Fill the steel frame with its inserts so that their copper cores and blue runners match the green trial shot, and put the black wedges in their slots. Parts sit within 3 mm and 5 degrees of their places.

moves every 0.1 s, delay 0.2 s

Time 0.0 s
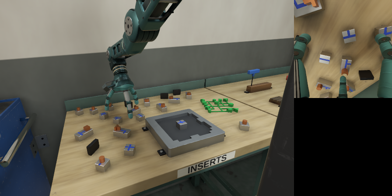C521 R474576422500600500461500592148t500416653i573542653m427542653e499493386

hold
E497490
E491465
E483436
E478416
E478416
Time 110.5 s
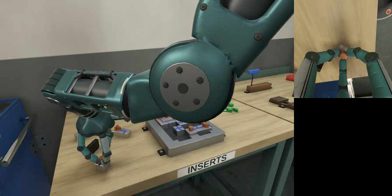C521 R465581348500600500463500407019t500482652i515509653m485509652e516513300

Rt500504500i495497499m504498500
Rt500504500i495497500
Rt500504500i501500500m504498500
Rt500501500i498499499m501499499
Rt500508496i488493493m511494494
Rt500514492i480488488m518489488
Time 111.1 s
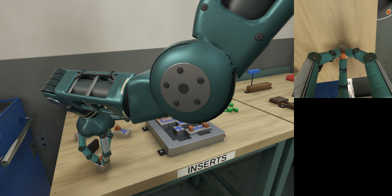C521 R465581348500600500463500407014t500485653i513508653m487508653e516513300

Rt500514492i480489488m519489488
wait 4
R500499500
hold
hold
R500489499
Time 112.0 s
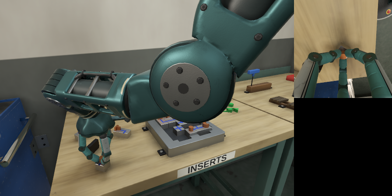C521 R465581348500600500463500407010t500487652i512507652m488507652e516513300

R501477500500501500500
R507461504500503500500
R517451509500505499500t500514492i480489487m519489487
R534459518500510499500t500516491i478488485m522488485
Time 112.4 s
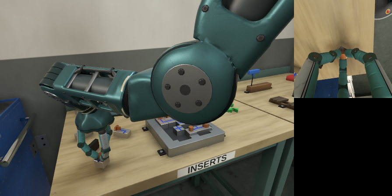C521 R465575348500600500462500408010t500487652i512507652m488507652e517514300

R549475526499516500500t500518490i476486483m524487483
R558489531499519500500t500518489i474486481m525486482
R560496533500520499500m525486482
R561499533500521499500m525486482
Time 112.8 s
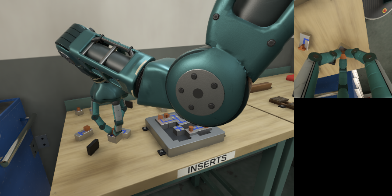C521 R482560356499600499445499416010t500487651i512507652m488507652e525516303

R560500532501522499500
R560500532501522499500
R559500532500522499500
R557502531500521500500
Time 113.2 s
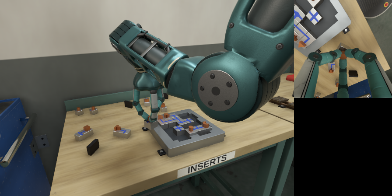C521 R509560370500600500422500438010t500487651i512507652m488507652e534517307

R552505528500518499500
R535510519501512499500
R516515509501506499500
R504511503
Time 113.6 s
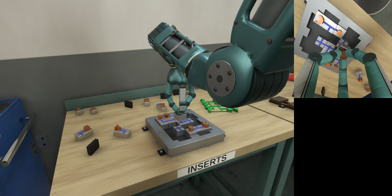C521 R533561382500600499407499463010t500487651i512507652m488507652e539515314

hold
hold
hold
R500504500499500501500
